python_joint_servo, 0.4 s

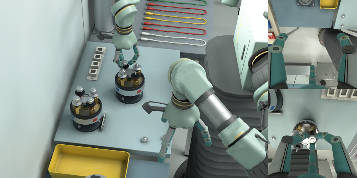R joints 99 26 -104 96 -112 96 -19, 510 -108 154, 0 0 -100, -52 -85 0, 28, tips 0 -22 147, 19 12 147, -19 11 147. L joints 125 78 -93 119 -129 149 -80, 329 412 329, 0 0 -100, 45 -89 0, 142, tips 0 82 147, 71 -41 147, -71 -41 147. Torso joints 384. Base. Camera 429 1178 1266, 2 -71 -70, -100 -5 2
right.servo_j([1.735, 0.460, -1.808, 1.681, -1.949, 1.671, -0.333])
right.gripper.move(0.028)
right.move_thumb(0.000, -0.022, 0.147)
right.move_index(0.019, 0.012, 0.147)
right.move_middle(-0.019, 0.011, 0.147)
left.servo_j([2.181, 1.362, -1.627, 2.071, -2.253, 2.607, -1.393])
left.gripper.move(0.142)
left.move_thumb(0.000, 0.082, 0.147)
left.move_index(0.071, -0.041, 0.147)
left.move_middle(-0.071, -0.041, 0.147)
torso.move(0.384)
base.move(0.000, 0.000, 0.000)

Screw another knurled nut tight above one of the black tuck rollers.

right.servo_j([1.792, 0.450, -1.894, 1.688, -1.865, 1.578, -1.373])
right.move_thumb(0.000, -0.021, 0.147)
right.move_index(0.019, 0.011, 0.147)
left.servo_j([2.183, 1.362, -1.628, 2.070, -2.254, 2.609, -1.394])
